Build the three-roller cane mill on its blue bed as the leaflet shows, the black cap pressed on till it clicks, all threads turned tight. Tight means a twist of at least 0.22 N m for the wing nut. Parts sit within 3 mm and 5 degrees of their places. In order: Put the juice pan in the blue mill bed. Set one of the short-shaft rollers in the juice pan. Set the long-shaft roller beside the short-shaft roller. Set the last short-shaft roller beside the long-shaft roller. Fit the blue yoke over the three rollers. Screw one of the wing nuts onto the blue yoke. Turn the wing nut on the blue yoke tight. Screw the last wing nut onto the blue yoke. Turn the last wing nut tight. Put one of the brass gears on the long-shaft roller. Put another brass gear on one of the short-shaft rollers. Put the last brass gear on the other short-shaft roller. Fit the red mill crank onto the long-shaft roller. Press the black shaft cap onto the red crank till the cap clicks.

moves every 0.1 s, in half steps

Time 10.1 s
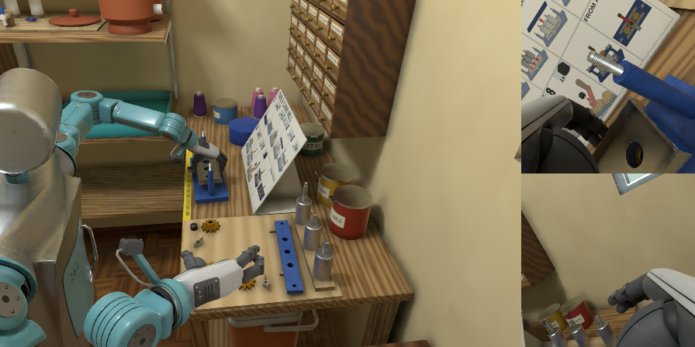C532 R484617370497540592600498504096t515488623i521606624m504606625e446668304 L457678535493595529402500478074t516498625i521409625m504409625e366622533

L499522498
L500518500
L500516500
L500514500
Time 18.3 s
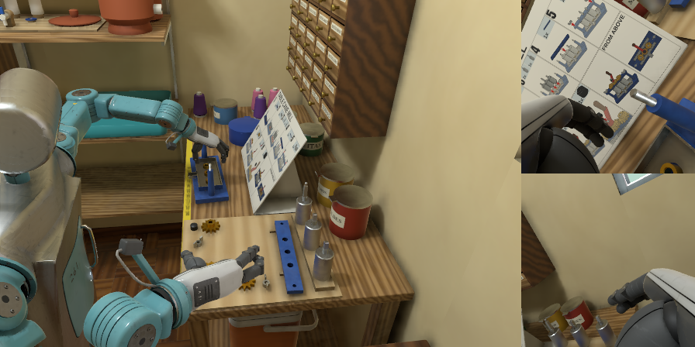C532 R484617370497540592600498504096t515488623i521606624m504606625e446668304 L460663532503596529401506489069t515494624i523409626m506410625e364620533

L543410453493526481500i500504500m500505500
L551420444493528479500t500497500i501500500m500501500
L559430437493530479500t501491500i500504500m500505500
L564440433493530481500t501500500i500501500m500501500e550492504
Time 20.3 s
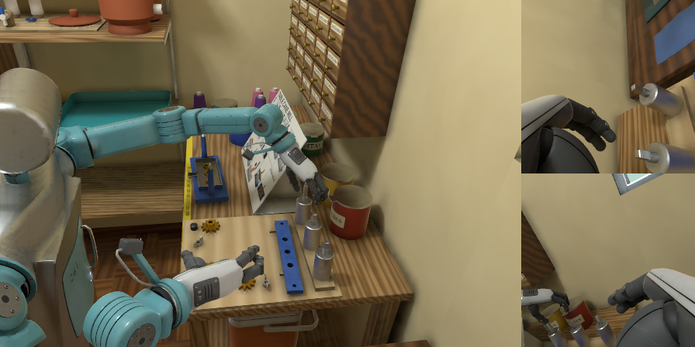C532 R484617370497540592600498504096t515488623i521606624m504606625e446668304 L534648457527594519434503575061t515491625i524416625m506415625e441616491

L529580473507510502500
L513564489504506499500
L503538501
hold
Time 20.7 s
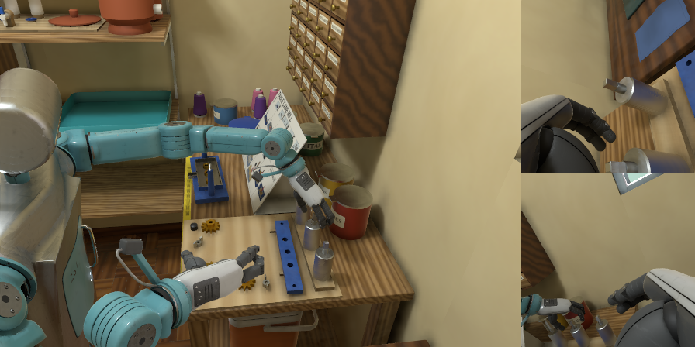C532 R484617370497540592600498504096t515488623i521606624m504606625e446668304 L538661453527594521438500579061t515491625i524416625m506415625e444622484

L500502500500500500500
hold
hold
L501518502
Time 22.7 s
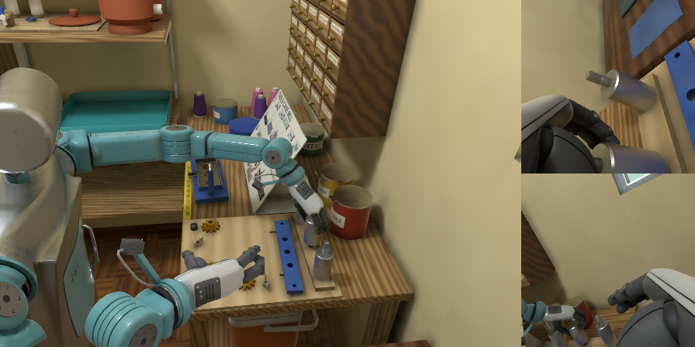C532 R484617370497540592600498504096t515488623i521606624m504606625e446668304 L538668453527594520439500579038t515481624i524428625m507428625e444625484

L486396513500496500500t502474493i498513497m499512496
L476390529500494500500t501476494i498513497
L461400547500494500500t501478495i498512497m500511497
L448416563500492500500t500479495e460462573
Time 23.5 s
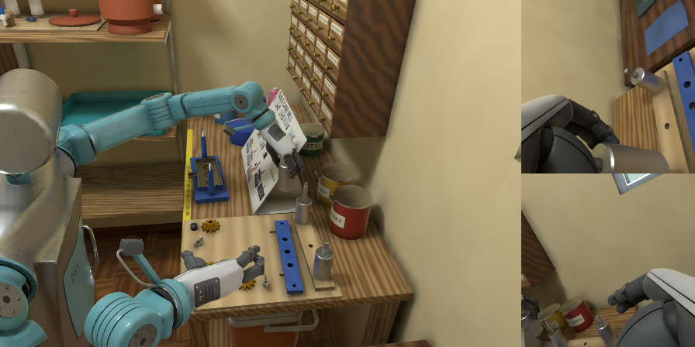C532 R484617370497540592600498504096t515488623i521606624m504606625e447668304 L517638478525594523431500573039t516481624i524428626m506427625e429613508

L425488590500492500500t500479495e427504570
L425494590501492502500e424508562
L425502590499492503500e419510560
L425508590498492501500e415512555
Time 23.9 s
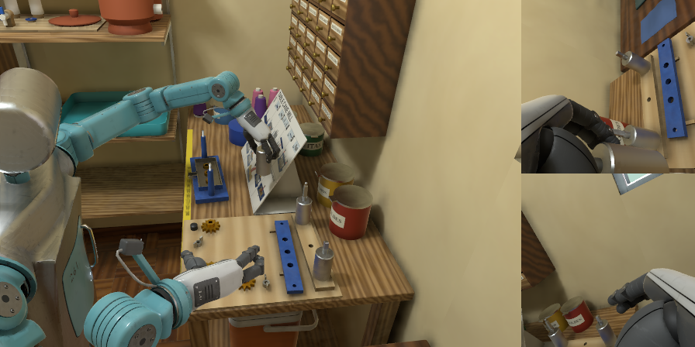C532 R484617370497540592600498504096t515488623i521606624m504606625e446668305 L504637494524594524428500569039t516481624i524428626m506427625e413614522

L425512590500490500500e413514547
L425510588500490500500e416510538
L425516588501492502500e416512531
L429520588501492502500e416510525
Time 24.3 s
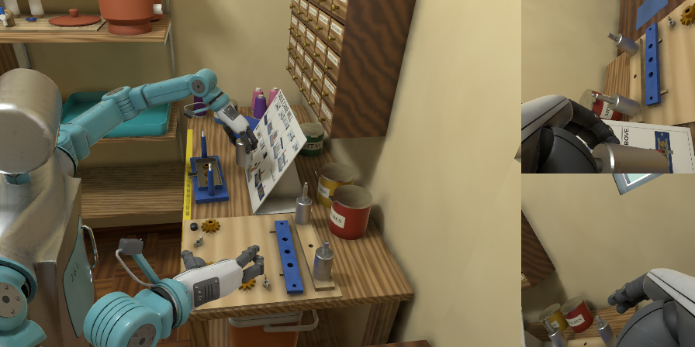C532 R484617370497540592600498504096t515488623i521606624m504606625e447668304 L486642514522594526423500564039t516481624i524428626m506427625e394617530

L428524586501492502500e414508519
L428524584500492500500e418504514
L428528584500492500500
L430530586500492500500
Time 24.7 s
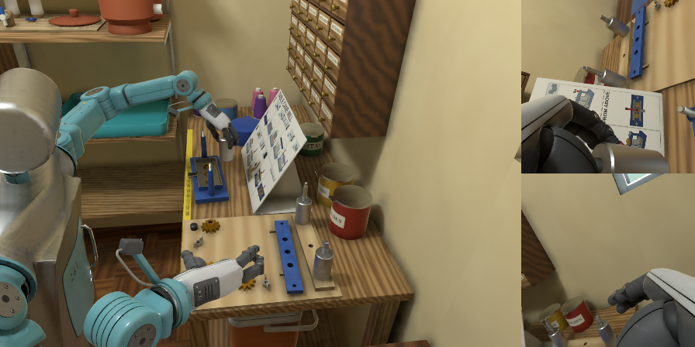C532 R484617370497540592600498504096t515488623i521606624m504606625e446668304 L473647530521594527420501560039t516481624i524428626m506427625e376619533

L430534584501492502500
L430534584501492502500
L434536578500494500500
L443538568500494500500
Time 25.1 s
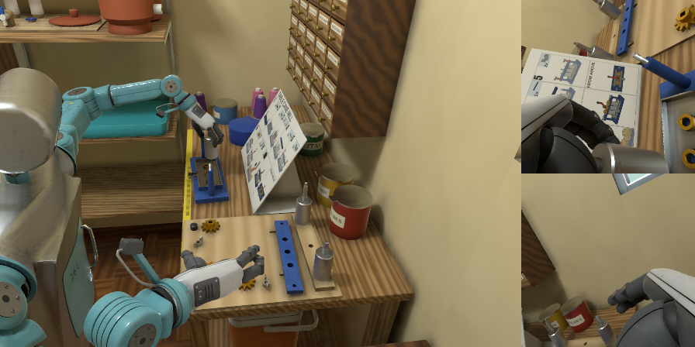C532 R484617370497540592600498504096t515488623i521606624m504606625e446668304 L457657549519594528417501555039t516481624i524428626m506427625e363619533

L458538549
L475534526
L490522508
L498508501
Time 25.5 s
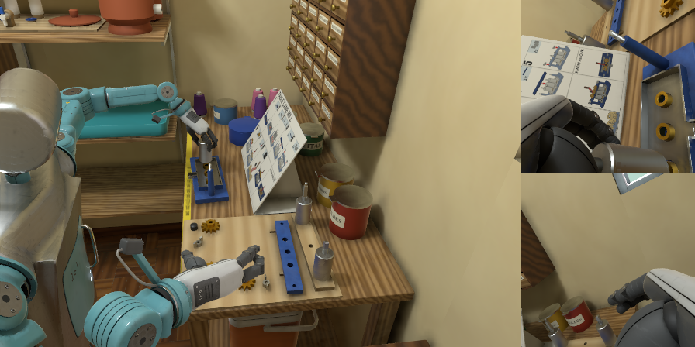C532 R484617370497540592600498504096t515488623i521606624m504606625e446668304 L452664554518594528416500554039t516481624i524428626m506427625e358619532

hold
hold
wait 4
L499492496t499480495
hold
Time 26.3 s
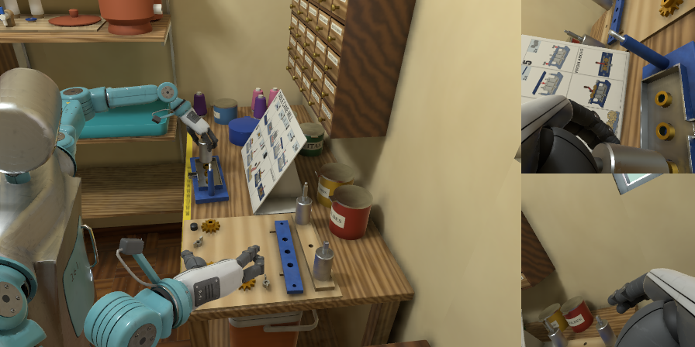C532 R484617370497540592600498504096t515488623i521606624m504606625e446668304 L452664554518594528416500554039t515481624i524428626m506427625e358619532

hold
hold
L498496501499500498500
L497498499499498496500
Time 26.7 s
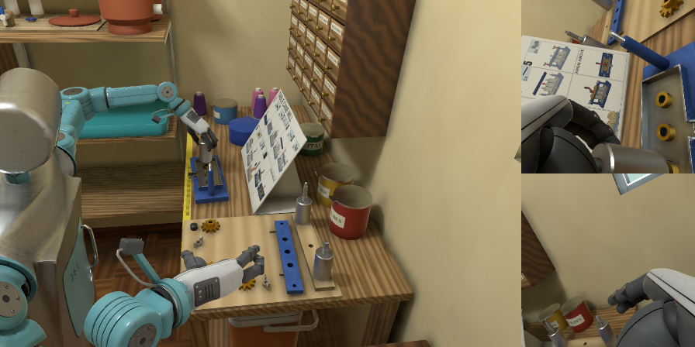C532 R484617370497540592600498504096t515488623i521606624m504606625e446668304 L452664554518594528416500554039t515481624i524428626m506427625e358619532

L497502499
L497506499
L499514498t501479495
L499518498
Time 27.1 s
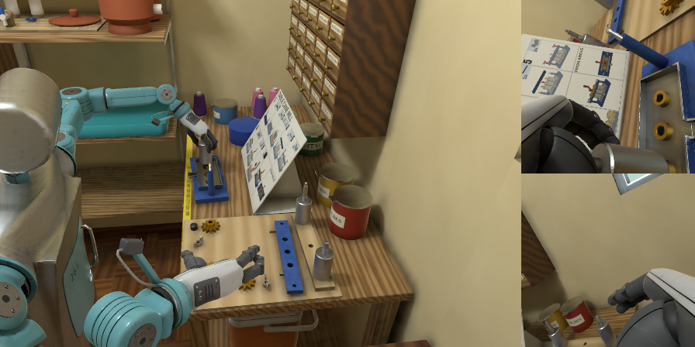C532 R484617370497540592600498504096t515488623i521606624m504606625e446668304 L452666554520594528416502554039t515481624i524428626m506427625e357619532

L499514498
L499506498
hold
hold
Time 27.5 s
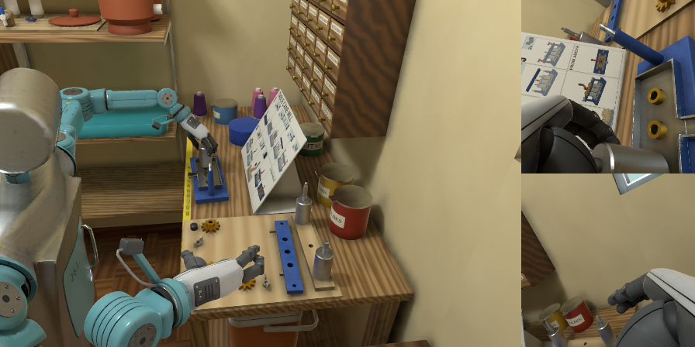C532 R484617370497540592600498504096t515488623i521606624m504606625e446668304 L452669554520594528416502554039t515481624i524428626m506427625e358619532

hold
L499500498t500489498i499506499m500505499
Lt501500500i500501500m500501500
L497498499t500501500i500499500m500499500
Lt500501500i500498500m500498500
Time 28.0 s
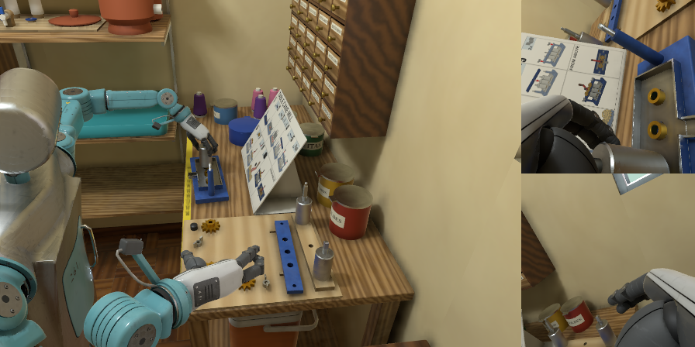C532 R484617370497540592600498504096t515488623i521606624m504606625e446668304 L452669554520594528416502554042t515483625i524427626m506426626e358619532

L498500501t500501500i500498500m500498500
Lt500502500i500497500m500498500
Lt500505500i500494500m500495500
Lt500503500
Li499497500
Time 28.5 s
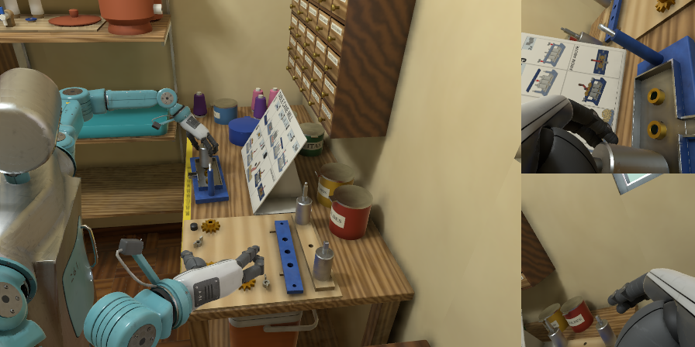C532 R484617370497540592600498504096t515488623i521606624m504606625e446668304 L452669554520594528416502554051t515487625i524421626m506421626e358619532

hold
hold
Lt500499500
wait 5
L501502502
hold
hold
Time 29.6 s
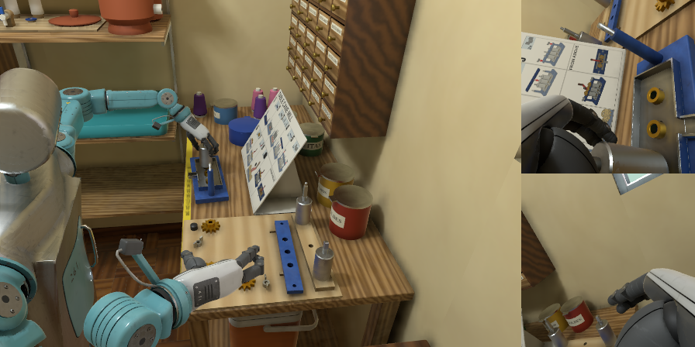C532 R484617370497540592600498504096t515488623i521606624m504606625e446668304 L452669554520594528416502554051t515486625i523420626m506420626e358619532

hold
L499474498t500503500i500498500m500498500
L500446494t500505500i500495500m500496500
L507420477499502498500
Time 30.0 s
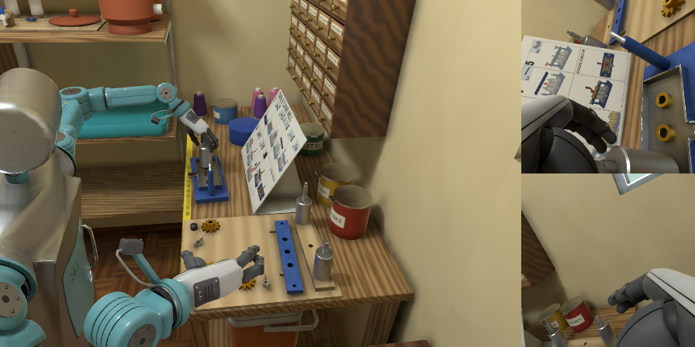C532 R484617370497540592600498504096t515488623i521606624m504606625e446668304 L452664554520594528416502554055t515488625i524418626m506418626e357619532

L515410459
L524412441499502498500
L530420428499502496500
L538428421496502495500
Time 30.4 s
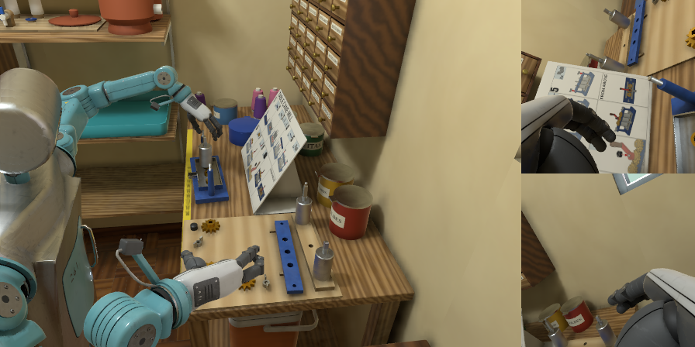C532 R484617370497540592600498504096t515488623i521606624m504606625e446668304 L458644540522594527417504555060t515491625i524415626m506416626e360618532

L544436419494504494500
L550444417491504493500
L555450415491504493500
L560456416491504493500e565490503
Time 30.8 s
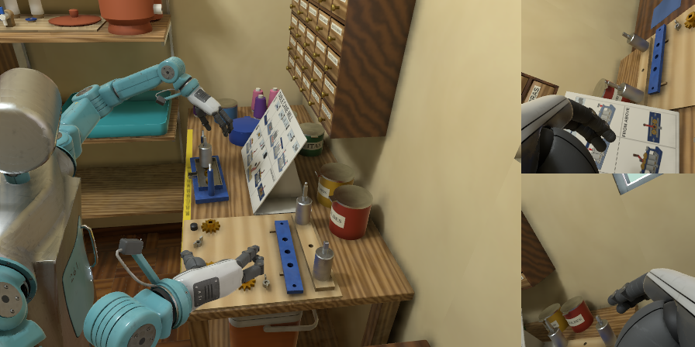C532 R484617370497540592600498504096t515488623i521606624m504606625e446668304 L469633523527594521418511557060t515491625i524415626m506416626e371618533

L567462418491504493500
L572466420491504493500
L576474421491504493500
L579480424493504492500
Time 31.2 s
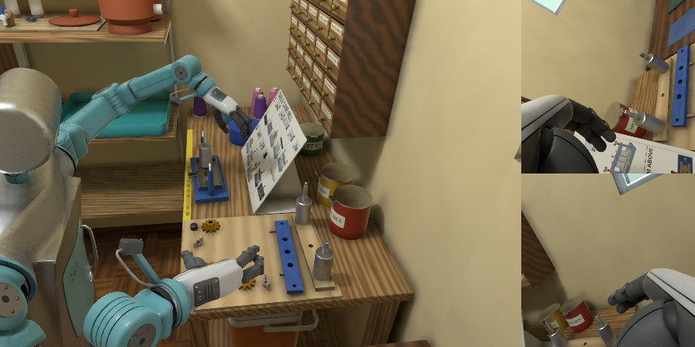C532 R484617370497540592600498504096t515488623i521606624m504606625e446668304 L484626507532594514421519558060t515491625i524415626m506416626e387616532

L583486427494504494500
L588494431
L594502436499502496500
L595514439502502499500e590490454
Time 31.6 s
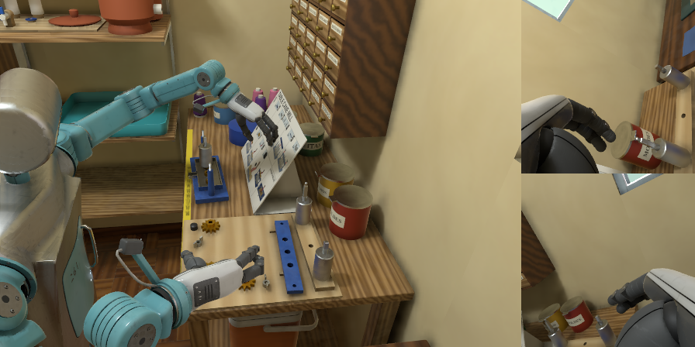C532 R484617370497540592600498504096t515488623i521606624m504606625e446668304 L503626493535593512422522559060t515491625i524415626m506416626e406615526

L597524445506500504500e590488443
L596536452511500507500e590490435
L593552457514498510500
L586570466515498512500
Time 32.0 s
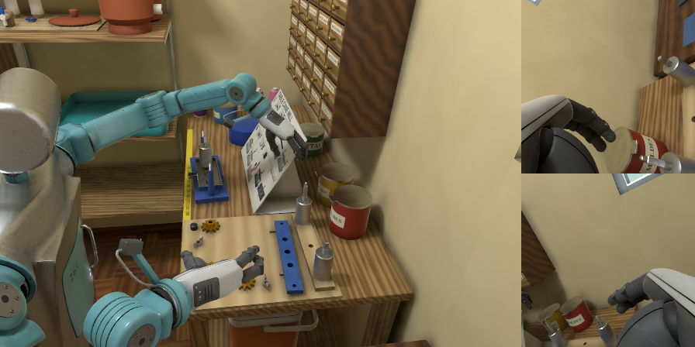C532 R484617370497540592600498504096t515488623i521606624m504606625e446668304 L523634483528594518421512560060t515491625i524415626m506416626e425613513

L576584474515498512500
L555598483514498510500
L539602491511498509500
L523592498508500504500
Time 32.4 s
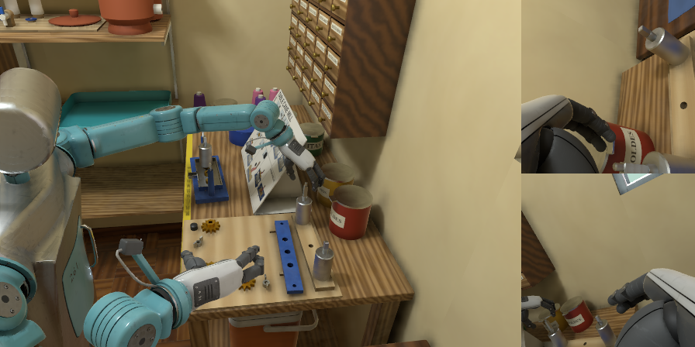C532 R484617370497540592600498504096t515488623i521606624m504606625e446668304 L533653480520594526420501559060t515491625i524415626m506416626e436618500

L509570501504500501500
L501538502
L500514500500500500500
hold
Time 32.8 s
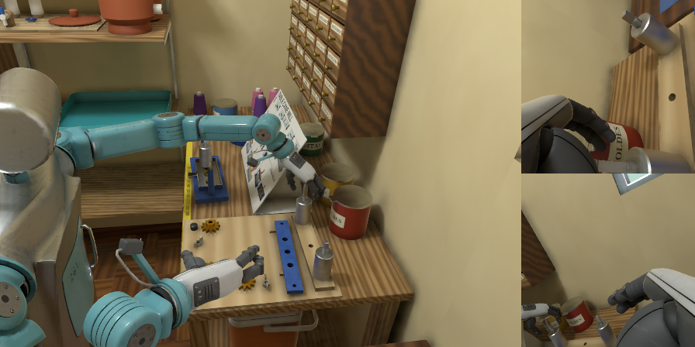C532 R484617370497540592600498504096t515488623i521606624m504606625e446668304 L534660480521594527420500560060t515491625i524415626m506416626e437622499

hold
hold
L500516500t500497500i500504500m500503500e499500503
L501534502500502500500t501493500i500502500m500503499
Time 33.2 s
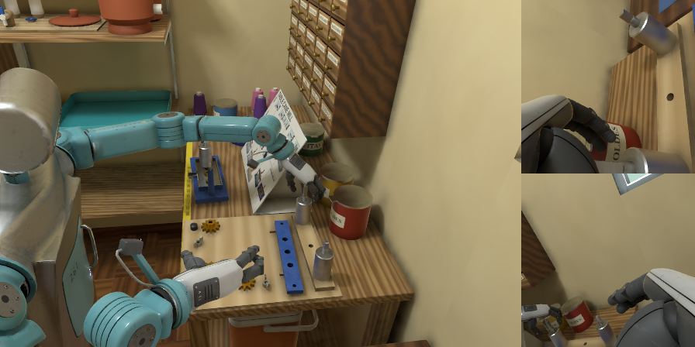C532 R484617370497540592600498504096t515488623i521606624m504606625e446668304 L534663480520594527420500560057t515489625i523417626m506417626e437622499

L501544502t500497500i500501500
L501546502t500497500i500501500m500502500
L500536500t501488498i500507499m500507499
L500524500t500496500i500504500m500505500
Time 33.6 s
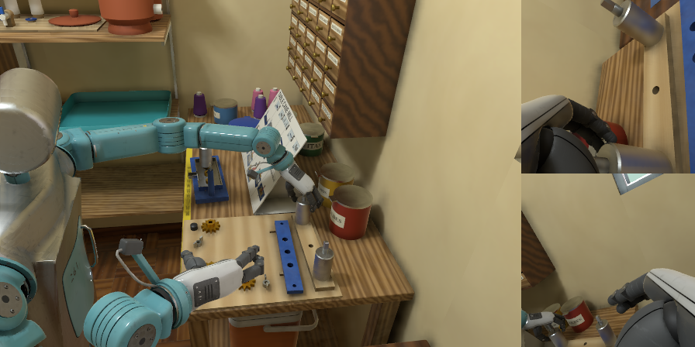C532 R484617370497540592600498504096t515488623i521606624m504606625e446668304 L534671480521594527420500560044t516481624i523421625m506423625e437626499

L500510500t500496500i500508500m500505500
Lt500503500i500505500m500504500
Lt500502500i500505500m500499500
Lt500493499i500503499m500502499
Lt501480497i499509498m500508498
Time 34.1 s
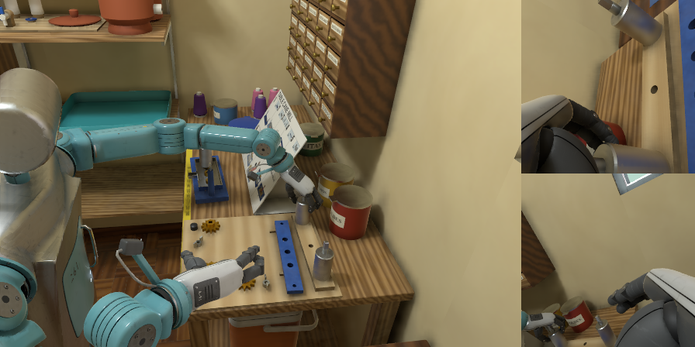C532 R484617370497540592600498504096t515488623i521606624m504606625e446668304 L534672480521594527420500560041t515482624i524426625m506425625e437627499

Lt502470492i499514496m500514496
Lt502470492i499516497m500514496
L500490500t502470491i498517496m499515495
L500472500
L500444500m499515496
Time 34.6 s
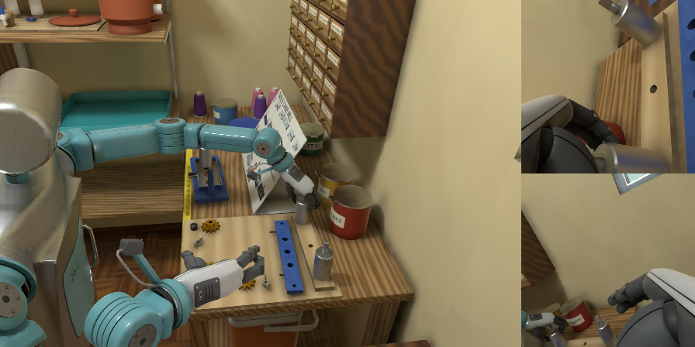C532 R484617370497540592600498504096t515488623i521606624m504606625e446668304 L534671481520594527420499560038t516480624i524427625m506426625e437627499

L495416498t502471491m500514496
L484396497t502472492i499515497m500513496
L471390502t501474493e486446522
L456392507500498500500t501475493i499514497m500512496e475448532
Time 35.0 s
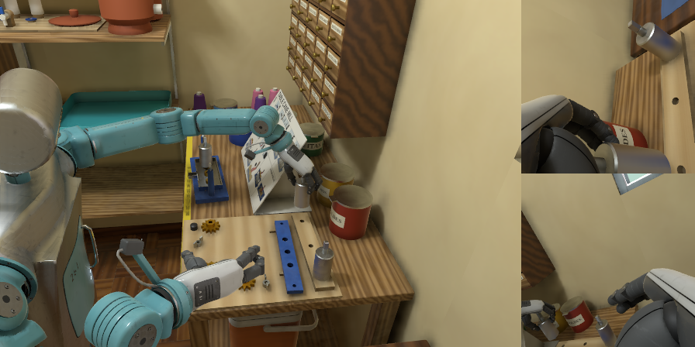C532 R484617370497540592600498504096t515488623i521606624m504606625e447668304 L531652481521594527420500560038t516480624i524426625m506426625e435618501

L440402510t501476494i498513497e464456542
L426412517500498500500t500478494i498512497m500511497e451464553
L416426525t500478495m499510497e444472558
L409440532500498500500t500479495e437478558
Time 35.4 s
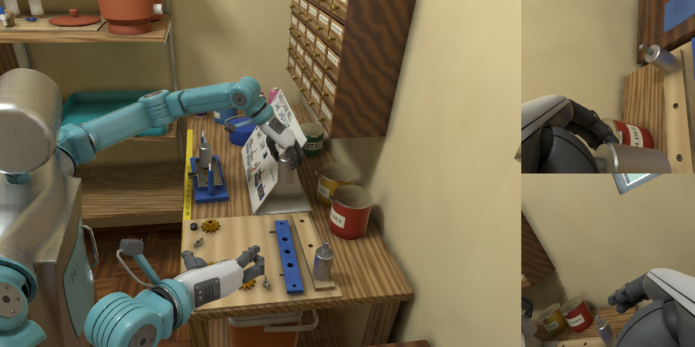C532 R484617370497540592600498504096t515488623i521606624m504606625e447668304 L517635484521594528419500559039t516480624i524426625m506426625e426611512

L403450538e429488558
L401462545498498501500m500510497e424494556
L402474553499496503500t500477495e415504555
L404486559e411508550
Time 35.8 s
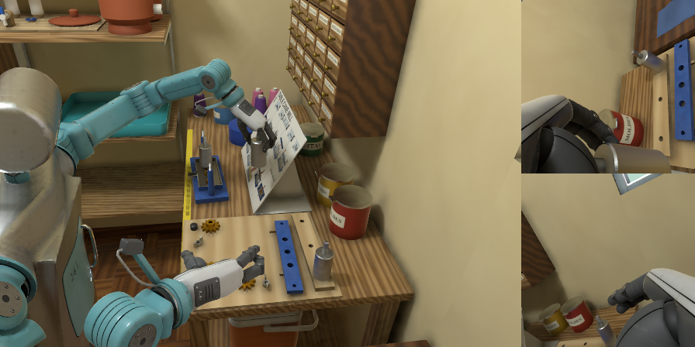C532 R484617370497540592600498504096t515488623i521606624m504606625e446668304 L497627493520594528418501558039t516480624i524427625m506426625e410610523

L408496566501498502500t500476494m500511497e409512544
L412502571500498500500e403512538
L416512574e403518532
L421520576499498503500
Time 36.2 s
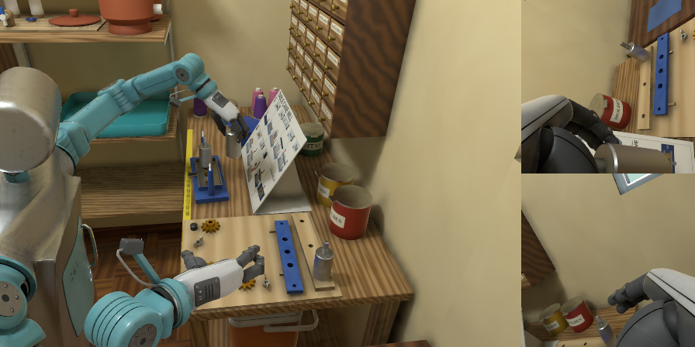C532 R484617370497540592600498504096t515488623i521606624m504606625e446667305 L478629507520594528418501557039t515480625i524427625m507426625e390613531

L428528580t501477494
L435532582500498500500
L440540582500496500500
L446550582
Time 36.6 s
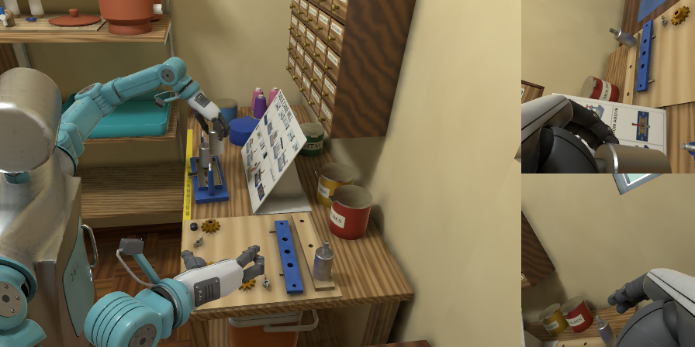C532 R484617370497540592600498504096t515488623i521606624m504606625e446668304 L464637524519594528417501555039t516480625i524427625m507426625e371617533

L455560579
L464570572t500478495i499511498m499510497
L472580560500498500500
L481580543
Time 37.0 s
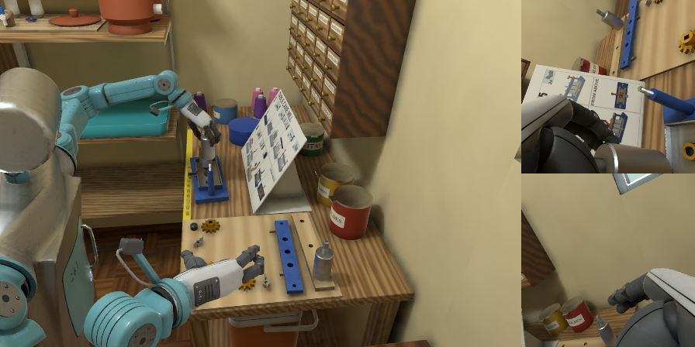C532 R484617370497540592600498504096t515488623i521606624m504606625e446668304 L456652539519594528416501555039t515480625i524427625m506426625e359618532

L490568520
L496544506
hold
hold
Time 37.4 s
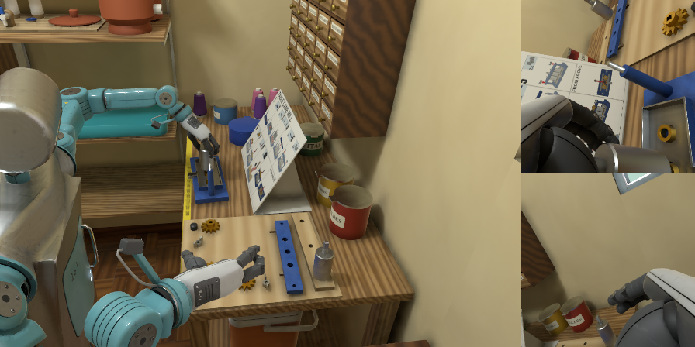C532 R484617370497540592600498504096t515488623i521606624m504606625e446668304 L455663542519594528416500554039t515480625i524427625m506426625e357619532

L499494498t500479495
hold
hold
L499494498502498499500
L497496499
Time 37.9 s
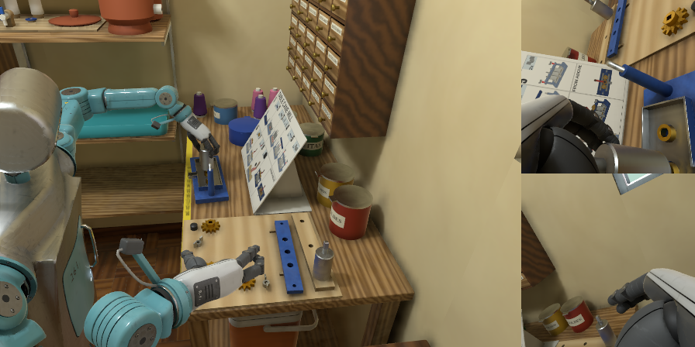C532 R484617370497540592600498504096t515488623i521606624m504606625e446668304 L455663542518594528416500554039t515480625i524427625m506426625e357619532

L497500499
L499504498502500499500
L499512498
L499518498
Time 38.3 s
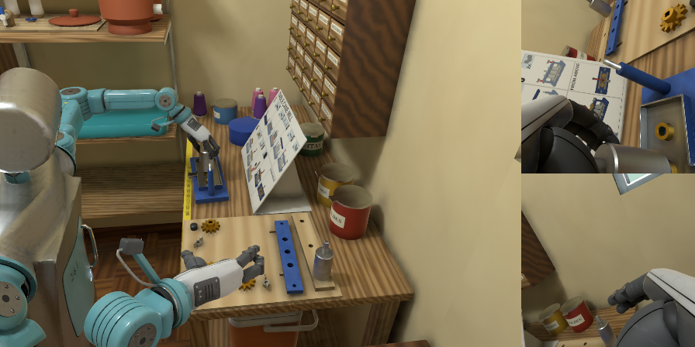C532 R484617370497540592600498504096t515488623i521606624m504606625e446668304 L455664542519594529416500554039t515480625i524427625m506426625e357619532

L497514499
L499506498
hold
L499496498
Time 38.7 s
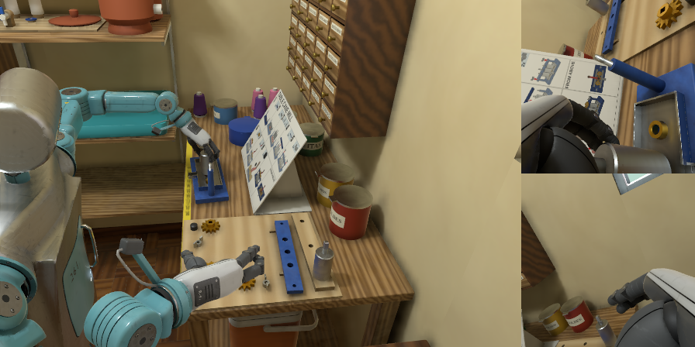C532 R484617370497540592600498504096t515488623i521606624m504606625e446668304 L455668542519594530416500554039t515480625i524427625m506426625e357619532

hold
hold
L500500500t500489498i499505499m500505498
Lt501500500i500501500m500501500
Lt500501500i500499500m500499500
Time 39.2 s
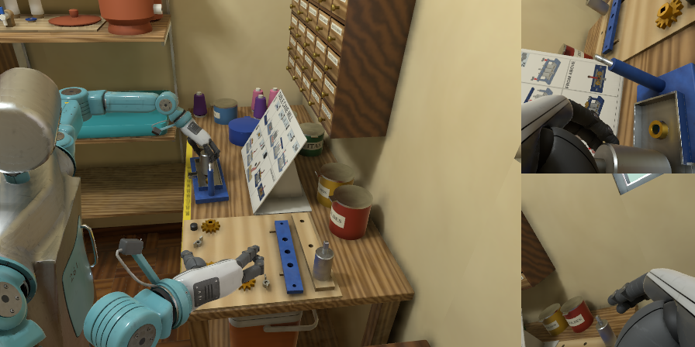C532 R484617370497540592600498504096t515488623i521606624m504606625e446668304 L455668542519594530416500554042t515483625i524425626m506425626e357619532

Lt500501500i500498500m500498500
Lt500501500i500498500m500498500
Lt500502500i500497500m500497500
Lt500506500i500495500m500495500
Lt500504500i500496500m500497500
Lt500502500i500498500
hold
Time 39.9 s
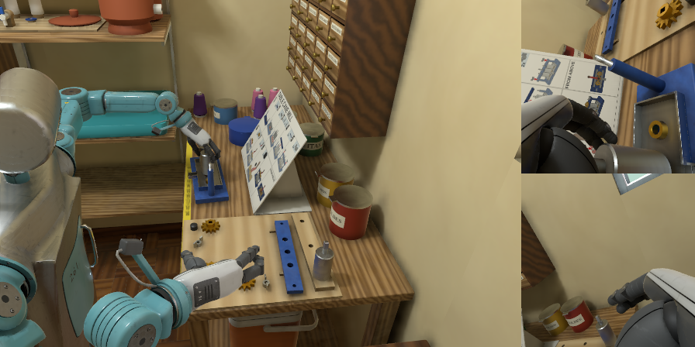C532 R484617370497540592600498504096t515488623i521606624m504606625e446668304 L455668542519594530416500554052t515487625i524420626m506420626e357619532

Lt500499500
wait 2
L499480498t500505500i500495500m500495500
L501460491
L506448468499500498500
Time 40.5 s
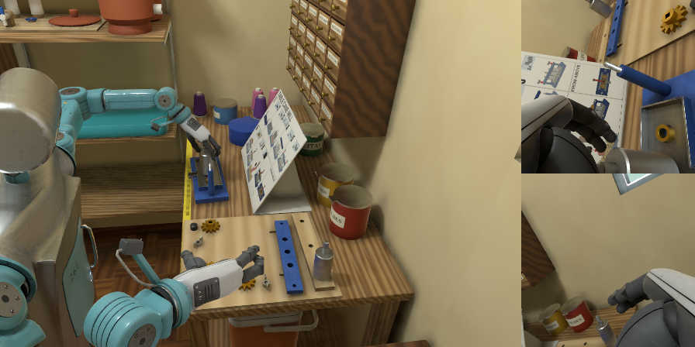C532 R484617370497540592600498504096t515488623i521606624m504606625e446668304 L455662540519594530416500554059t515490625i524416626m506416626e357619532

L514448444497502499500
L523450420497502497500
L530456405495502498500
L536462396492504494500
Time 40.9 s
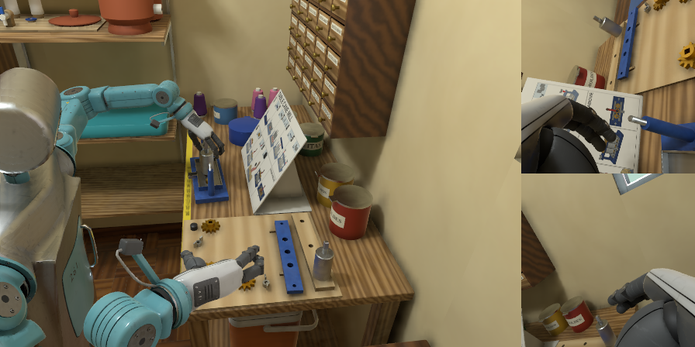C532 R484617370497540592600498504096t515488623i521606624m504606625e446668304 L459654526521594528416503554061t515491625i524415626m506415626e360618532

L540466395489504493500
L544470396487504492500
L547474399484506491500e558498503
L552476399483506489500e564492501
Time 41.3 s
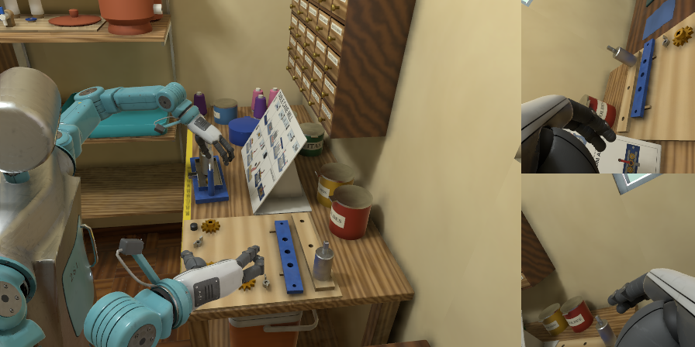C532 R484617370497540592600498504096t515488623i521606624m504606625e446668305 L471647502528595517419514557061t515491625i524415626m506415625e372619533

L554478401484506491500e571494497
L557482402487504492500
L561484402487504494500
L562486404489504493500
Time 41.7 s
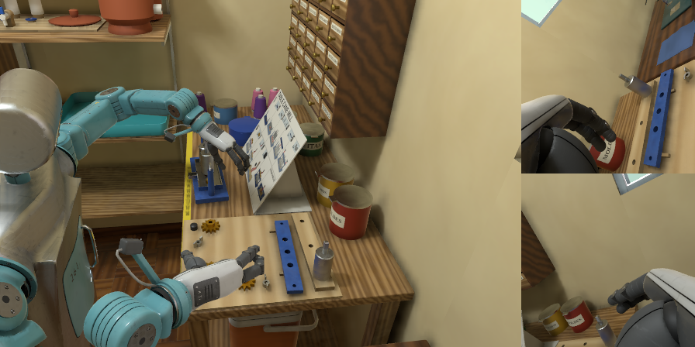C532 R484617370497540592600498504096t515488623i521606624m504606625e447668304 L481643484532594508421522557061t515491625i524415626m506415626e388618532

L566488405492504494500
L570492408492504494500
L572494407494504496500
L575496410e595492446
